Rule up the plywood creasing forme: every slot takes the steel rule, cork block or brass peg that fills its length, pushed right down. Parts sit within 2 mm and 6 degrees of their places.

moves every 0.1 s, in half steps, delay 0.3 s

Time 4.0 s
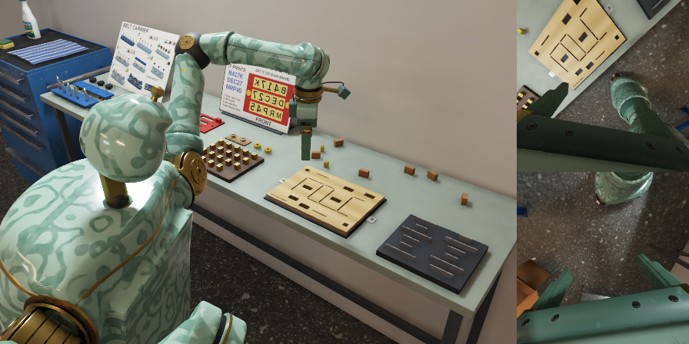C532 R484659335500600500526500597110e432599284 L525639505501600500488500401110e456584527

hold
R498494501 L498494501e496490495
R497480500e497488500 L496482501e494472492
R497464500e496476501 L496466501e492456493
R496454501499500498500e494464502 L496452501499500498500e494450495
R497446500e494458505 L497444500e497456502
R500448500e494458505 L500448500e500456503
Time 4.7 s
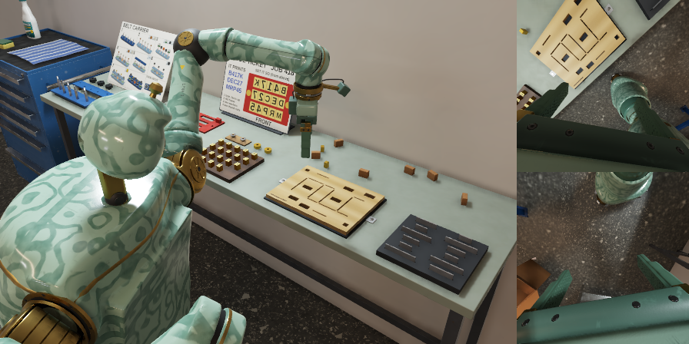C532 R484655335500600500526500597110e432596284 L525635505501600500488500401110e455578526

R500456500e495460504 L501456502e500452497
R500460500e495460504 L500458500e499450496
R500460500e495460504 L499458498e500452497
R500456500e495460504 L500456500e502454499
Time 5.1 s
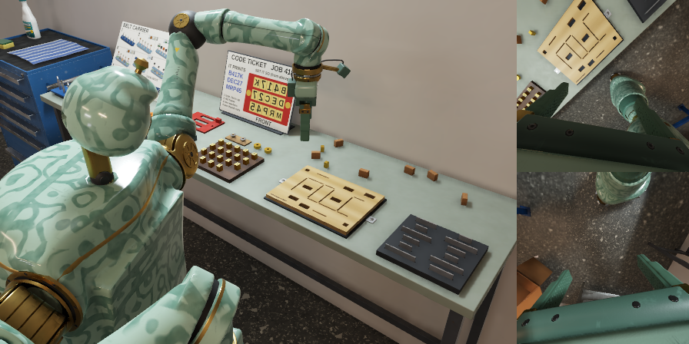C532 R484645335500600500526500597110e431589285 L525625505501600500488500401110e455571526

R502462499e497464502 L503462500e503454498
R502474499501500502500e501472502 L502476499500500500500e506462501
L502490499
hold
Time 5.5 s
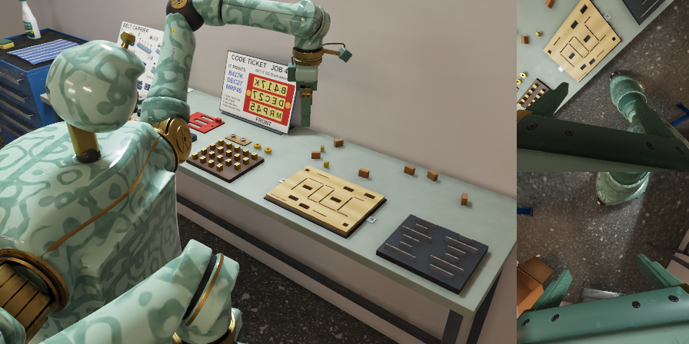C532 R484635335500600500526500597110e430578286 L525615505501600500488500401110e455557525

R500500500 L500500500500500500500
hold
hold
hold
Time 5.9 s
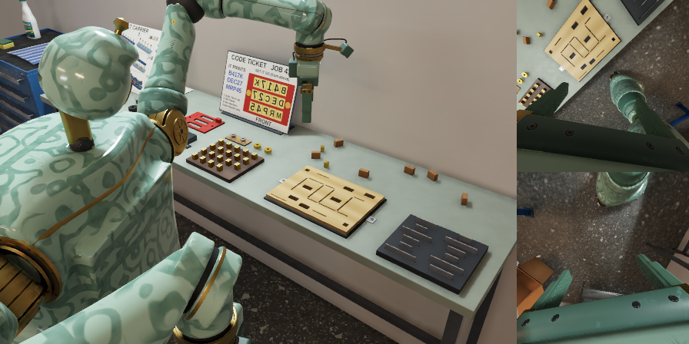C532 R484634335499600500526500597110e430577285 L525614505501600500488500401110e456555526

B501502504
B504505512
B506508521
B508512530
B511516538
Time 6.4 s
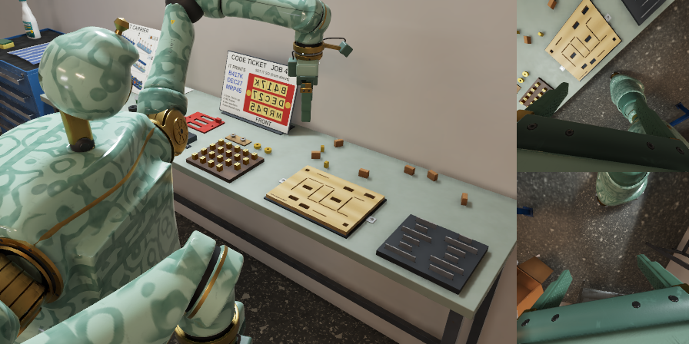C532 R486634336500600501524500597110e433577287 L524613507501600500490500401110e455555527

B513519546
B514521553
B516525560
B518527565
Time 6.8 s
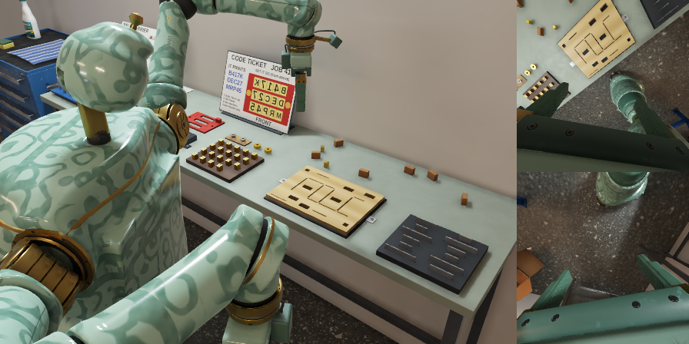C532 R498634348499600500515500599110e447577292 L521613522501600500499500400110e450555533

B519529570
B519531574
B520532577
B521533578
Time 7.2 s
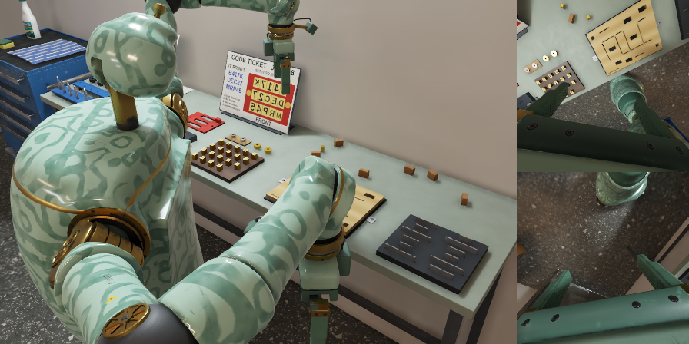C532 R522634379499600500493500600110e487577315 L506614553501600500521500402110e434555550

B522534581
B521533580
B521534581
B520533578
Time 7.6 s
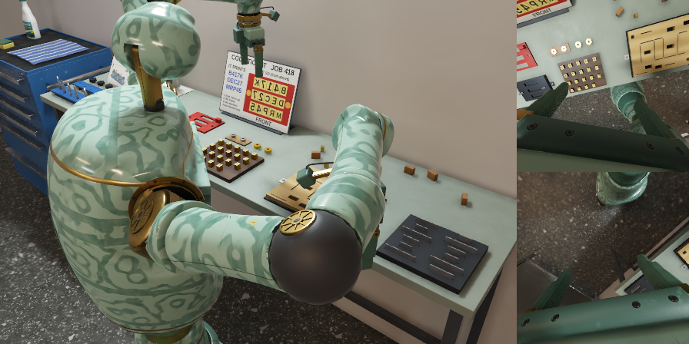C532 R538634413499600500473500596110e513577339 L486614580501600500541500409110e418555561

B520531575
B519529571
B518528567
B517525560
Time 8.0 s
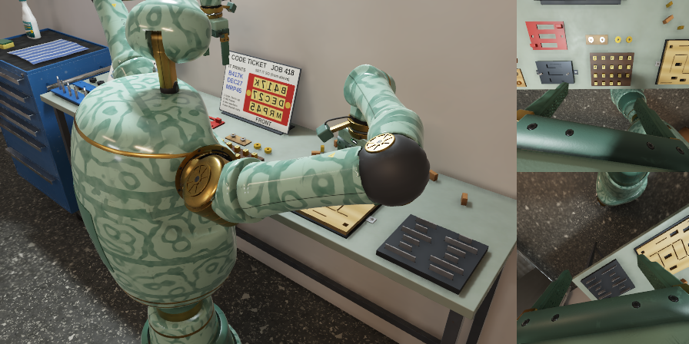C532 R548634461499600500448500585110e546577387 L453614608501600500564500423110e390555571

B515523555
B513520548
B511517541
B509513533
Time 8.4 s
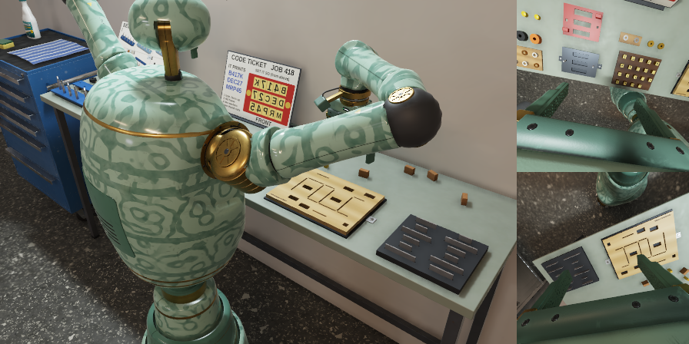C532 R547634495499600499433500574110e559577423 L426614621501600501577500437110e371555573

B507510524
B505506515
R500500497
hold
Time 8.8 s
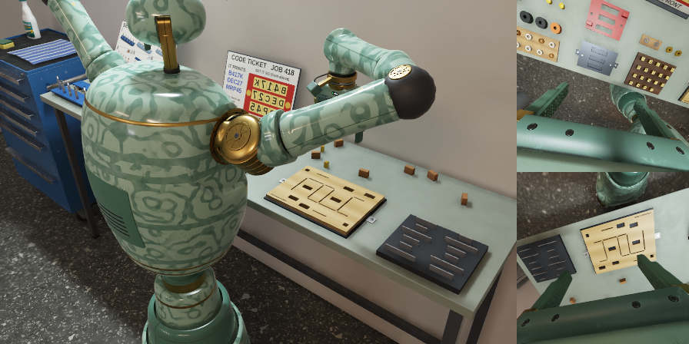C532 R543634512499600499426500567110e563577440 L411614626501600501583500444110e362555573

hold
hold
hold
hold
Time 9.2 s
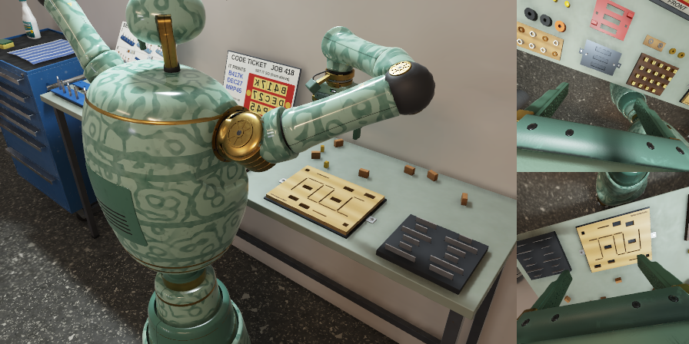C532 R543634514499600500425500566110e564577445 L408614626500600501584500446110e359555573

hold
R505504496500496500460
R509510493500492500460
R523522484500480500460
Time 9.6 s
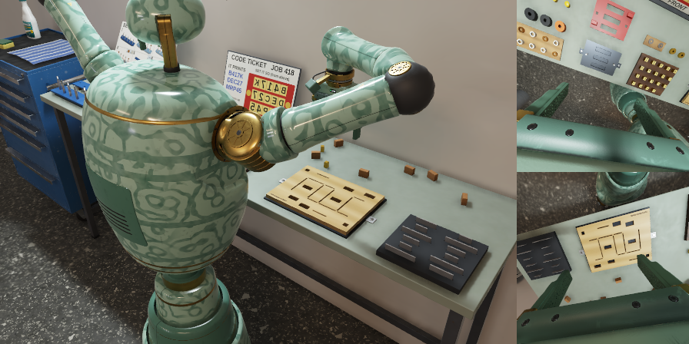C532 R543634514499600500425500566110e564577445 L408614626500600501584500446110e359555573

R539538475500466500460
R553552467500454500460
R562560462499446498481
R563564461500442497500
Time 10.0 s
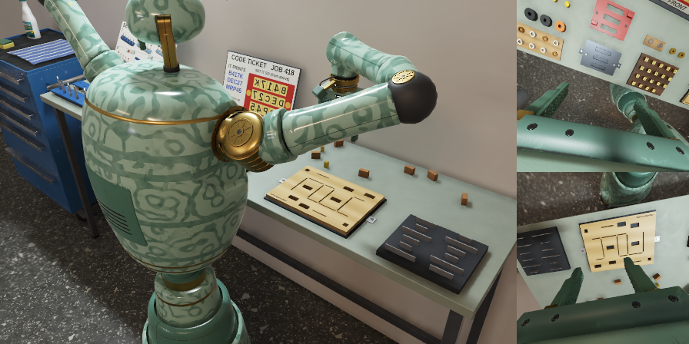C532 R547637512499600500417500556054e565580442 L408614626500600501584500446110e359555573

R564566458502442499500
R565564457500442500500
R567564459499442498500
R565566460500442497500
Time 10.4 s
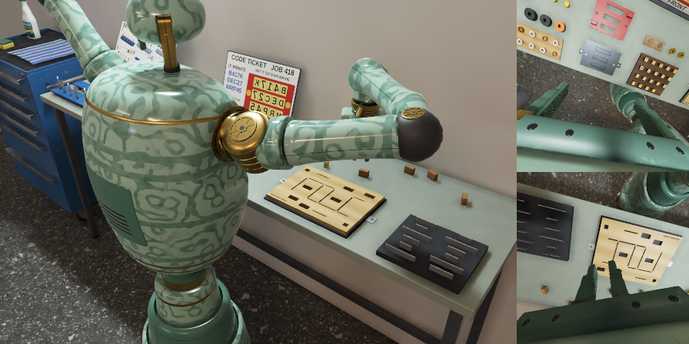C532 R560651504499600500402499518020e566594433 L408614626500600501584500446110e359555573

R565564460502442499500
R565564460500442500500
R565564460499442498500
R562562462502444499500
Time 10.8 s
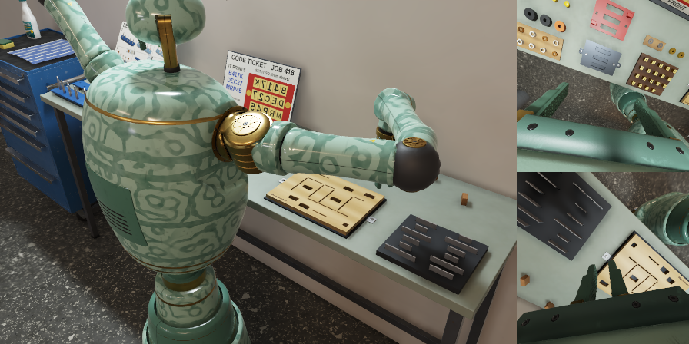C532 R577667494499600501405499469020e564605423 L408614626500600501584500446110e359555573

R559560465502448499500
R545550473502460499500
R529538482502474499500
R515524493500486497500
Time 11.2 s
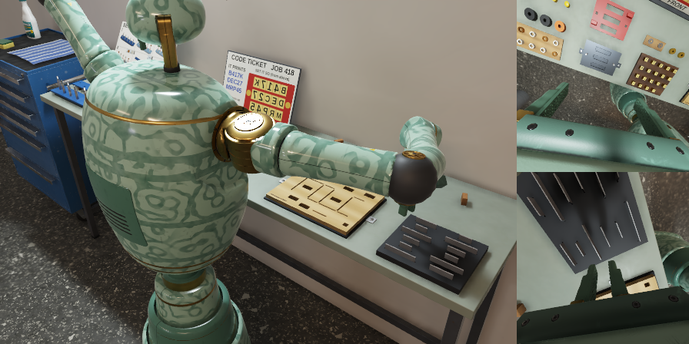C532 R590682486499600501426499433020e563609421 L408614626500600501584500446110e359555573

R506514498
hold
R500500500500500500500
hold
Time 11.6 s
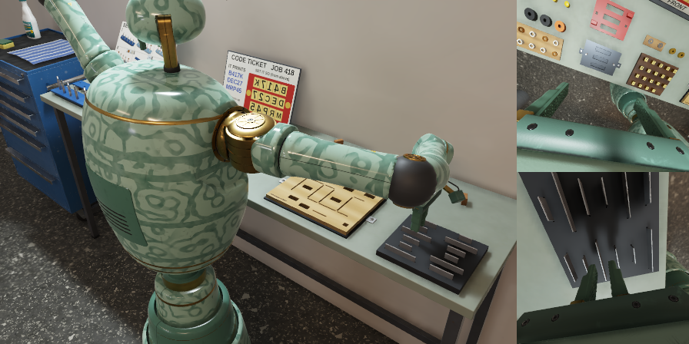C532 R594688484499600501435500424020e563610421 L408614626500600501584500446110e359555573

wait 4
R498498501
hold
hold
hold
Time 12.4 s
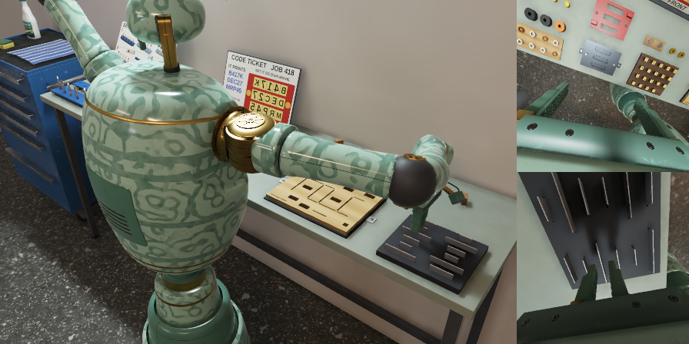C532 R594688484499600501435500424020e563611422 L408614626500600501584500446110e359555573

R500514500
R501526502
R501524502
R500518500
R500510500
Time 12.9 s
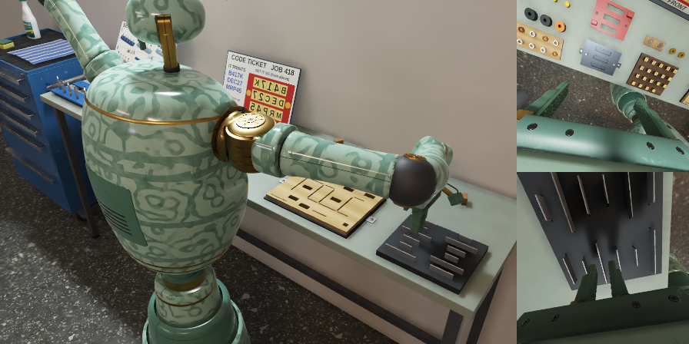C532 R594690484499600501435500424020e563611422 L408614626500600501584500446110e359555573

R500504500500500500480
hold
hold
hold
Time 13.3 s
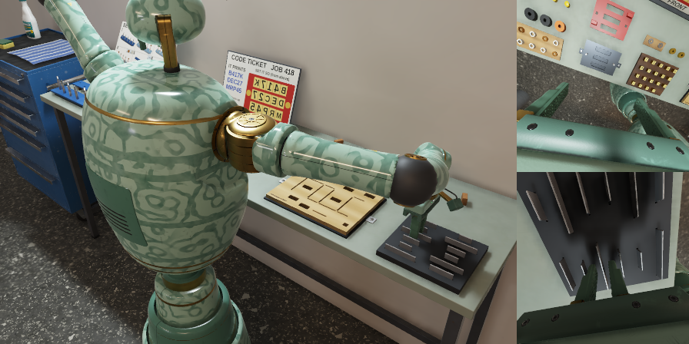C532 R595694484499600501435500424018e564612424 L408614626500600501584500446110e359555573

R499498498
R499486498
R497472502
R489466509500504500500
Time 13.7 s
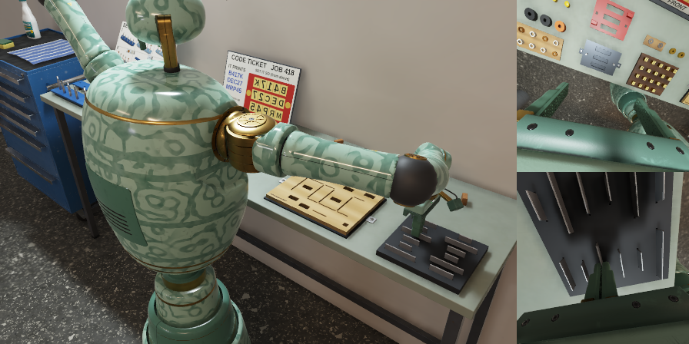C532 R595694484499600501435500424001e564612424 L408614626500600501584500446110e359555573

R477464520500510500500e501488502
R457468539500522500500e506484511
R436472557500534500500
R420480570500544500500
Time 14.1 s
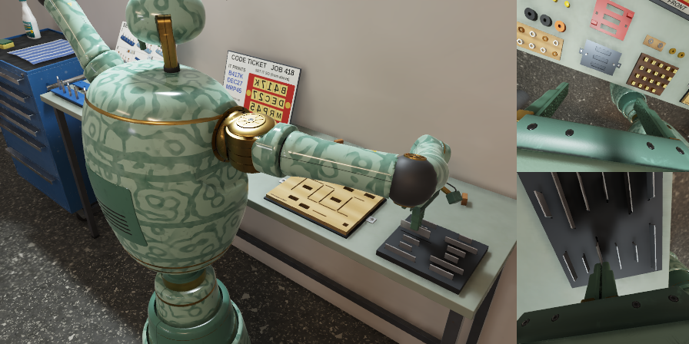C532 R592687486499600501433500426001e564610423 L408614626500600501584500446110e359555573

R413486574500554500500
R412492576500558500500
R412498576500558500500e522478577
R410500577500558500500e519476587
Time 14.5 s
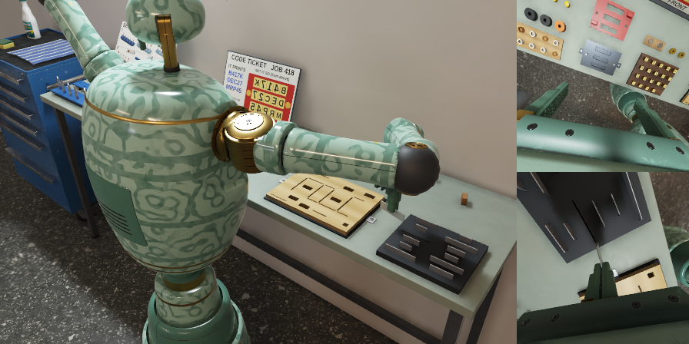C532 R576682500500600501412500452001e567607431 L408614626500600501584500446110e359555573

R412498578503558500500e513478596
R410498577503558500500
R412498576501558502500
R410498577501558502500
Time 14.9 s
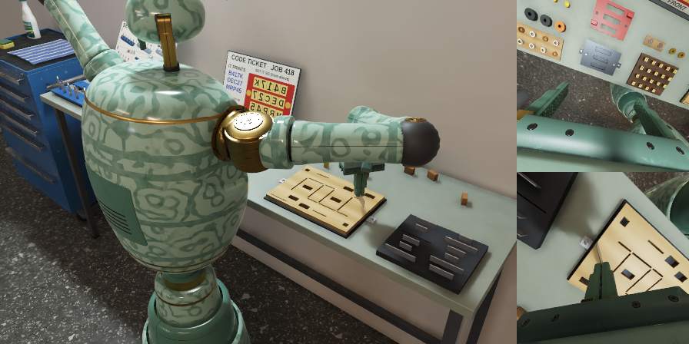C532 R559682515500600500401500488001e570604444 L408613626500600501584500446110e359554573

R411502574501556502500
R413504574501556502500
R421508568502552503500
R439514552502540503500
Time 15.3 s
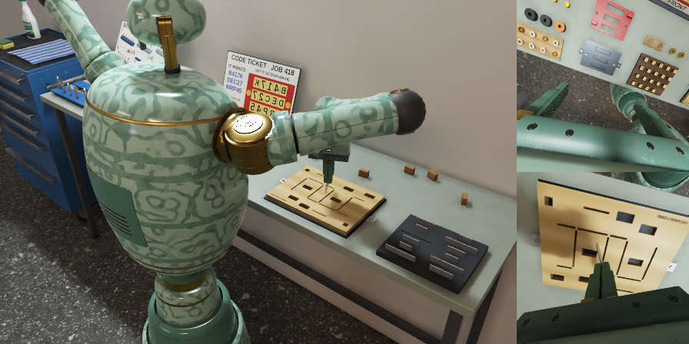C532 R539682531500600499405501531001e570599469 L408614626500600501584500446110e359555572

R458520535501526502500
R479522519503514500500
R495522506
R500512500
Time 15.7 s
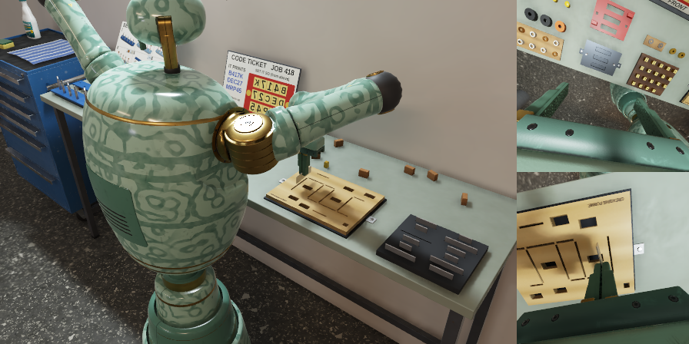C532 R524685544499600499421500562001e564598490 L408614626500600501584500446110e359555573

hold
hold
R500500500
R498504501
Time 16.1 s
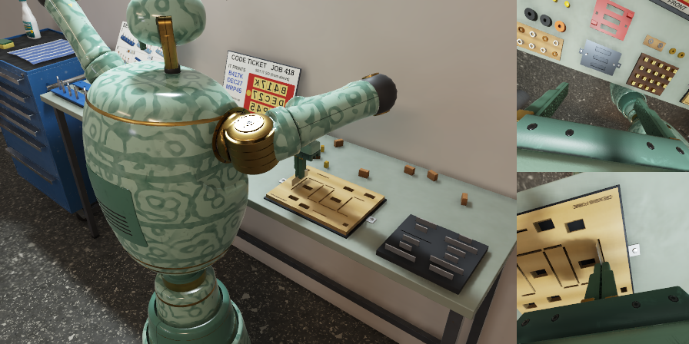C532 R522688546499600500424499565001e562600494 L408614626500600501584500446110e359555573

R497508500
R499510498
R500508500
R500508500
R499508498
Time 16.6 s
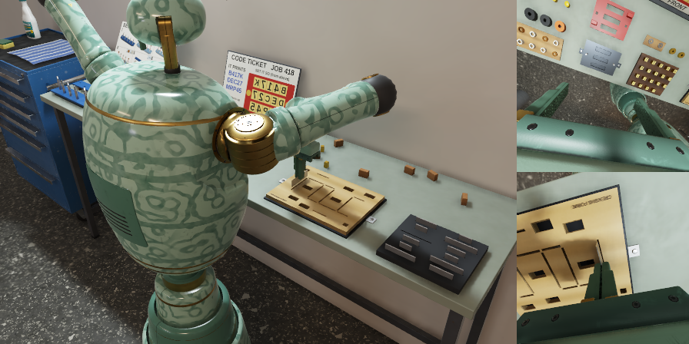C532 R522690546499600500424499565001e562601494 L408614626500600501584500446110e359555573

R500508497
R502508499
R500508500
R500510500
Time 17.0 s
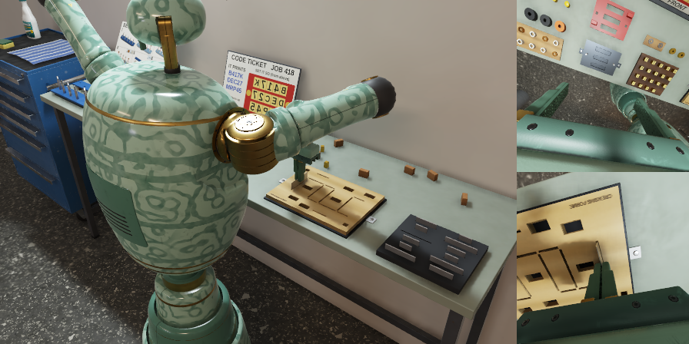C532 R522692546499600500424499565001e562602495 L408614626500600501584500446110e359555573

R500510500
R500508500
hold
hold
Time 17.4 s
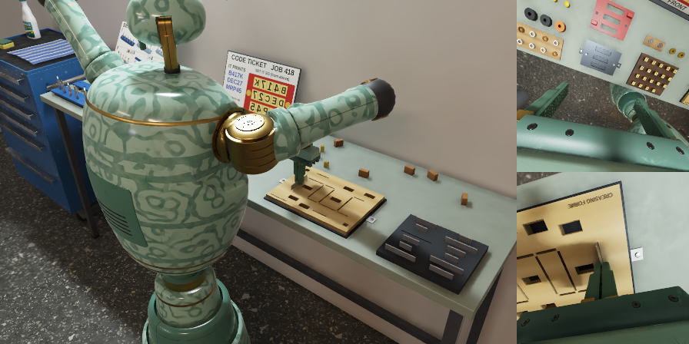C532 R522694546499600500424499565001e562604495 L408614626500600501584500446110e359555573

hold
R500502500500500500512
R500500500
hold
R499496498
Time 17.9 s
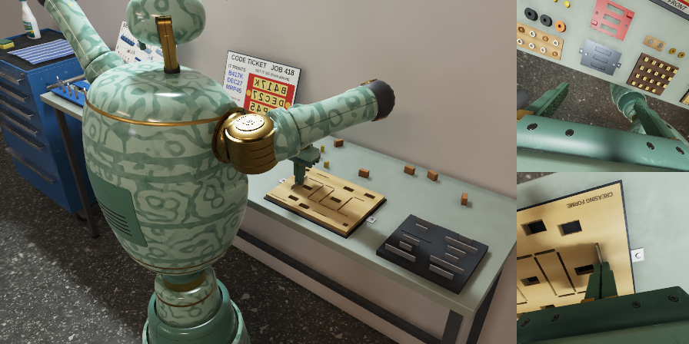C532 R522694546499600500424499565001e562604495 L408614626500600501584500446110e359555573

R499494498
R499492498
R502486499
R506478495
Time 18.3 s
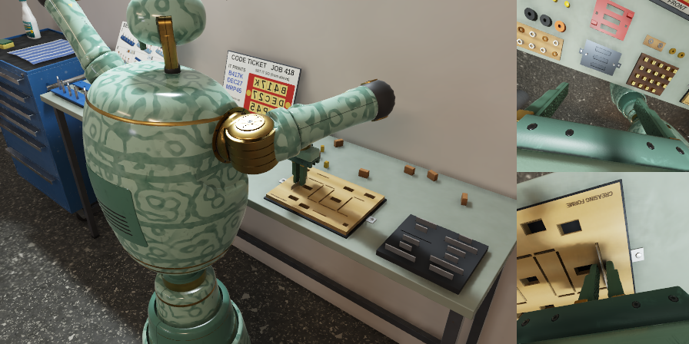C532 R522694546499600500424499565013e562604495 L408614626500600501584500446110e359555573

R518474481500494500500
R535474463500484500507
R559476439500468500500
R577480420497452500500
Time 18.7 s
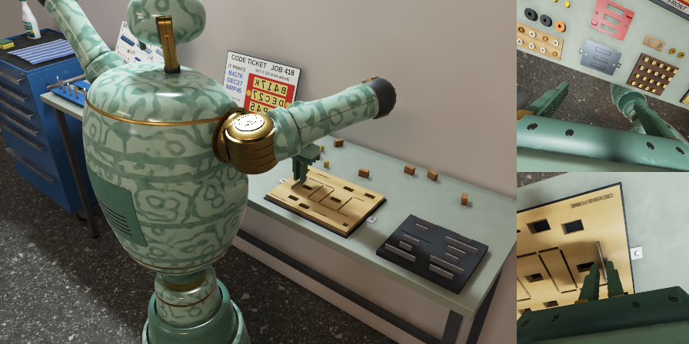C532 R523690545499600500423499564013e563601492 L408614626500600501584500446110e359555573

R588486412497442500500
R590492407499438498500
R590496407499436498500
R592500406499436498500
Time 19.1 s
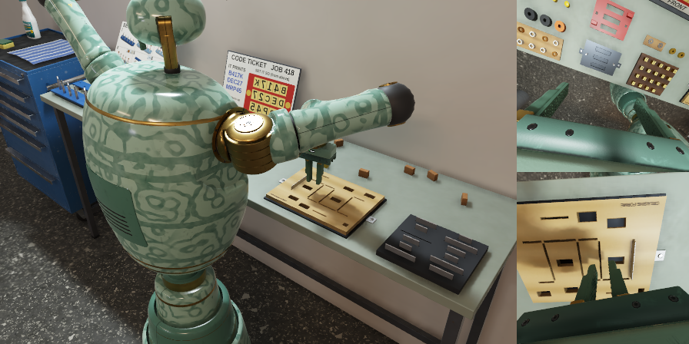C532 R537685531499600500408499540020e570601469 L408614626500600501584500446110e359555573

R592500406499436498500
R593500405497436500500e476516387
R592502406497436500500e471514404
R590504407499436498500e468514416
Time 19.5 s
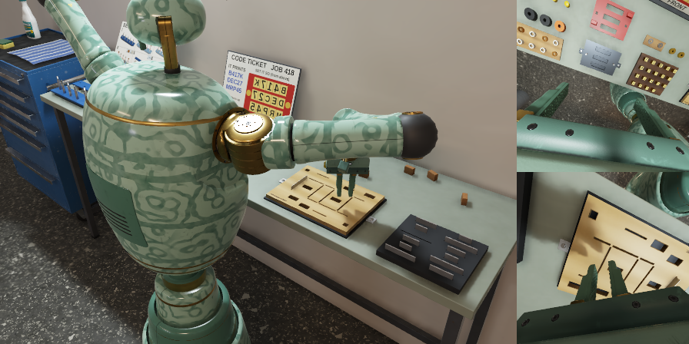C532 R557685511499600501400499493020e570606440 L408614626501600501584500446110e359555573

R589504409499438498500
R582504416499442498500
R563508434497456500500
R543510457499472498500
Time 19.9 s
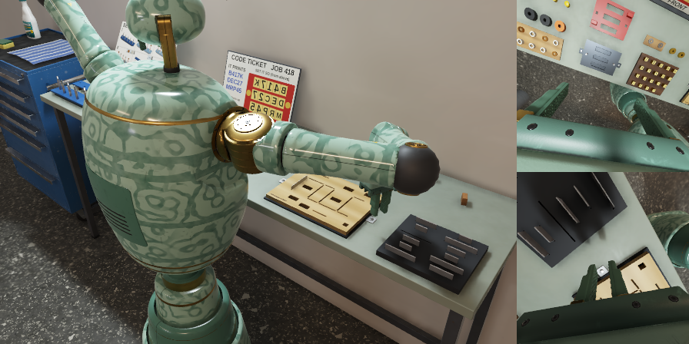C532 R577685491499600501415500447020e563609421 L408614626500600501584500446110e359555573

R524510479499484498500
R509510493
R502506499
hold
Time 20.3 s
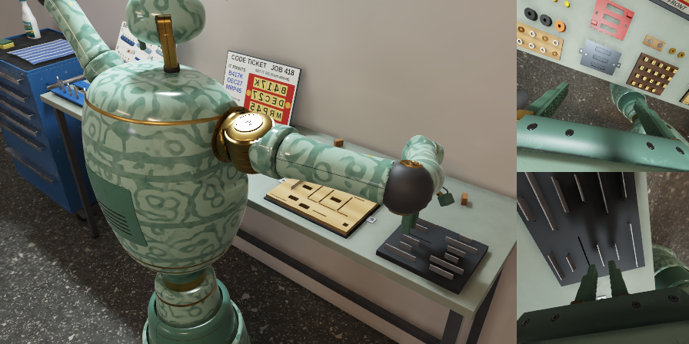C532 R588687480499600501433500425020e560610416 L408614626500600501584500446110e359555573

hold
R499512498
R500524497
R502524499
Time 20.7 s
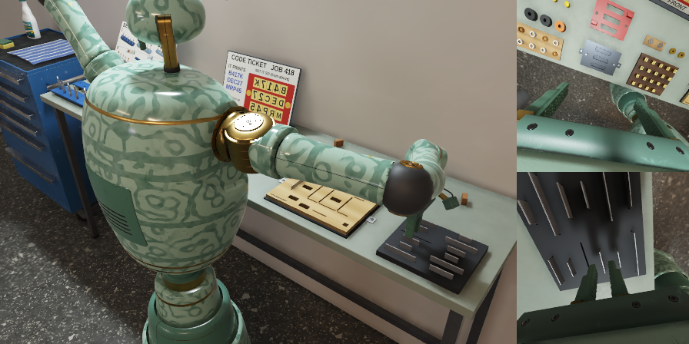C532 R590688479499600501435500424020e560610416 L408614626500600501584500446110e359555573

R501518502
R498510501
R499504498500500500480
hold
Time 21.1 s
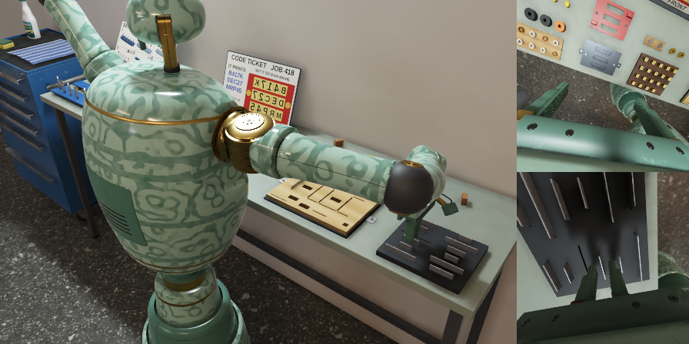C532 R590693479499600501435500424020e561611417 L408614626500600501584500446110e359555573

hold
hold
R500498500
R500486500
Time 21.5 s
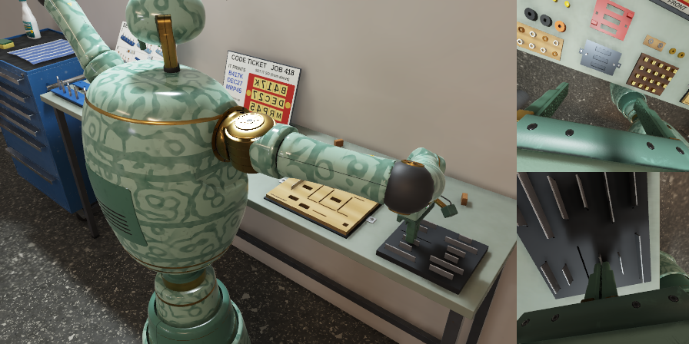C532 R590694479499600501435500424001e561611417 L408614626500600501584500446110e359555573

R498474501
R491466512
R484464525
R471468550
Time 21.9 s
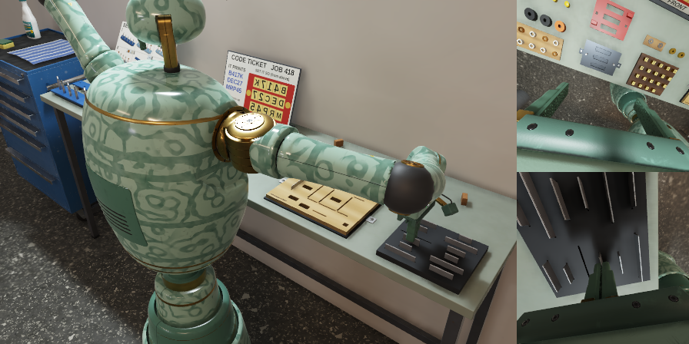C532 R590692479499600501435500424001e561611417 L408614626500600501584500446110e359555573

R458474573
R448480586e531480562
R441486594501500502500e532476577
R442492595
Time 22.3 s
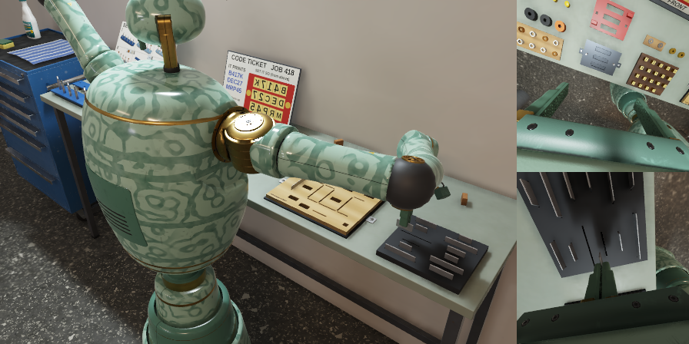C532 R585684487500600501435500424001e562610419 L408614626500600501584500446110e359555573

R442498595
R442498598
R441498596
R441498596
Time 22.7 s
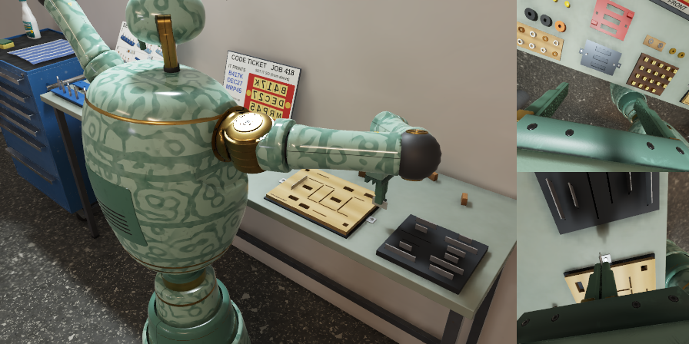C532 R572682507499600500435499424001e568605435 L408614626500600501584500446110e359555573

R442500595
R441500596e489490604
R441500596
R444504591
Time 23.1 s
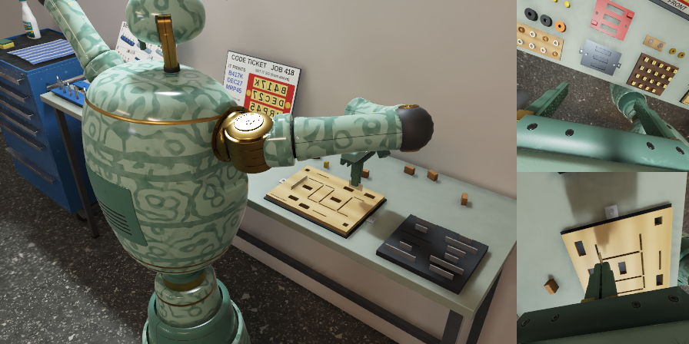C532 R559682528499600500435499424001e571603457 L408614626500600501584500446110e359555573

R449508585
R462514565
R473518544
R487522523
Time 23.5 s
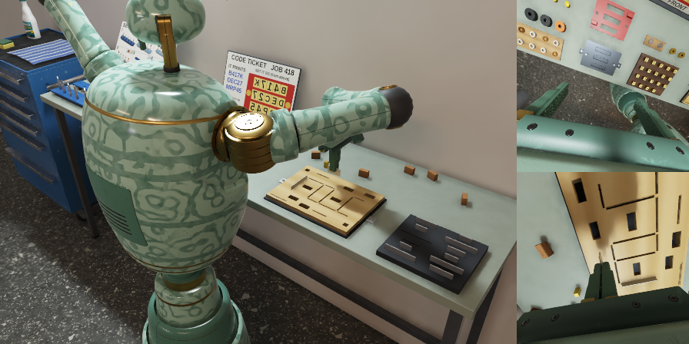C532 R545684551498600499435498424001e566603486 L408614626500600501584500446110e359555573

R498520507
R500514500
R502504499
hold
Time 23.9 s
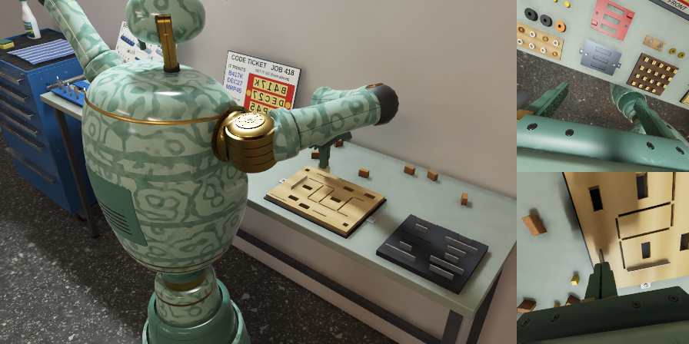C532 R541688557498600500435499424001e563606492 L408614626500600501584500446110e359555573

hold
R500500500
R497506500
R497510500
R499510498
R500510500
